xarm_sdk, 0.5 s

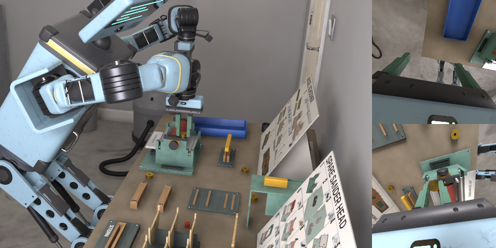R 459 -132 129, 1 1 -100, -100 2 -1, 22. L 386 281 211, 0 0 -100, 0 -100 0, 110. Base. Camera 699 -1559 752, -15 91 -38, 98 18 4
right.set_servo_cartesian([459.3, -132.0, 128.8, -179.6, 0.3, -91.0])
right.set_gripper_position(173)
left.set_servo_cartesian([385.7, 280.9, 210.8, 179.9, -0.1, 0.0])
left.set_gripper_position(850)
base.move(0.0, 0.0, 0.0)

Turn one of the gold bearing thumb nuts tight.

right.set_servo_cartesian([459.2, -132.1, 128.8, -179.6, 0.3, -90.7])
right.set_gripper_position(292)
base.move(0.1, 0.3, 0.0)
